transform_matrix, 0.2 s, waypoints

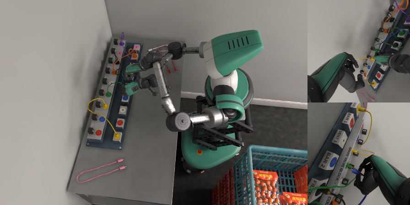R 659 15 137, 73 -50 -46, 55 83 -1, 1, tips 18 36 106, 19 58 108, 6 45 62, -10 43 56, -22 42 51. L 569 104 339, 15 35 -92, -92 38 -1, 11, tips 17 -28 106, 18 -65 108, 6 -44 74, -10 -40 66, -22 -39 60. Base. Camera 368 874 1412, 6 -51 -86, -100 -8 -2
right matrix: -0.393 0.553 0.735 0.659 0.246 0.833 -0.496 0.015 -0.886 -0.014 -0.463 0.137; gripper: 0.001; thumb: 0.018 0.036 0.106; index: 0.019 0.058 0.108; middle: 0.006 0.045 0.062; ring: -0.010 0.043 0.056; little: -0.022 0.042 0.051
left matrix: -0.348 -0.925 0.154 0.569 -0.855 0.380 0.354 0.104 -0.386 -0.009 -0.923 0.339; gripper: 0.011; thumb: 0.017 -0.028 0.106; index: 0.018 -0.065 0.108; middle: 0.006 -0.044 0.074; ring: -0.010 -0.040 0.066; little: -0.022 -0.039 0.060
base: 0.000 0.000 0.000

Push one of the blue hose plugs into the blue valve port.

right matrix: -0.387 0.547 0.742 0.662 0.237 0.837 -0.493 0.018 -0.891 -0.015 -0.454 0.131; gripper: 0.000; thumb: 0.022 0.061 0.087; index: 0.024 0.032 0.086; middle: 0.006 0.045 0.063; little: -0.021 0.041 0.051
left matrix: -0.348 -0.925 0.155 0.568 -0.855 0.380 0.354 0.104 -0.386 -0.009 -0.922 0.340; gripper: 0.012; thumb: 0.018 -0.027 0.107; index: 0.018 -0.066 0.107; little: -0.021 -0.039 0.060
